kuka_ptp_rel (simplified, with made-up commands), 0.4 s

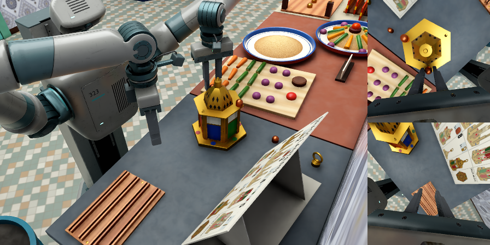R joints 145 26 -114 106 -42 83 12, 467 -96 240, 0 0 -100, 82 -58 0, 42. L joints 136 54 -104 132 -55 91 41, 386 254 152, 0 0 -100, -55 -84 0, 28. Torso joints 487. Base. Camera 939 -449 794, -53 52 -67, 75 66 -8

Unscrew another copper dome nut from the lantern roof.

R: PTP_REL {A1 -0.03, A2 0.00, A3 -0.02, A4 0.08, A5 -0.04, A6 -0.08, A7 0.04}
L: PTP_REL {A1 -4.30, A2 0.44, A3 5.34, A4 0.05, A5 -0.59, A6 2.53, A7 -30.03}
